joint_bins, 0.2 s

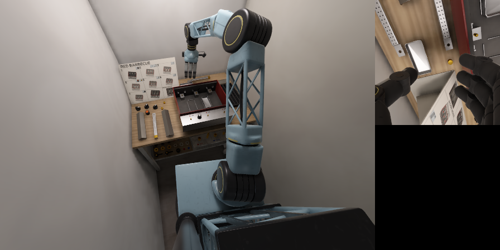R joints 11 48 26 69 -19 68 -153, 876 59 188, -1 3 -100, -98 20 2, 64, tips 0 -45 176, 30 42 178, 0 42 178, -30 43 178. Torso joints 497. Base. Camera 9 195 795, 53 -7 -84, -13 -99 0

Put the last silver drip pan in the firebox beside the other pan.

116 150 132 93 116 143 95 108 128 128 128 128 128 128 128 128 128 128 128 128 128 128 128 128
